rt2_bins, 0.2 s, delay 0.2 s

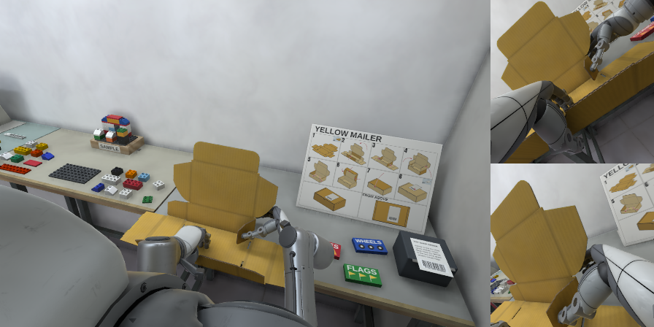R 644 -118 854, 7 89 -44, 99 -3 10, 87, tips 10 0 134, 25 104 135, 7 104 135, -11 104 132. L 511 -7 808, 28 0 -96, -96 1 -28, 59, tips 12 -13 134, 25 -88 135, 7 -87 135, -11 -89 131. Base. Camera 4 -243 1437, 84 20 -50, 26 -96 6

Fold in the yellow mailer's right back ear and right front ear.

0 112 101 127 128 128 117 37 128 127 128 128 128 128 128 128 128 128 128 128 128 128 128 128 128 128 107 128 128 128 128 128 128 128 128 128 128 128 128 128 128 128
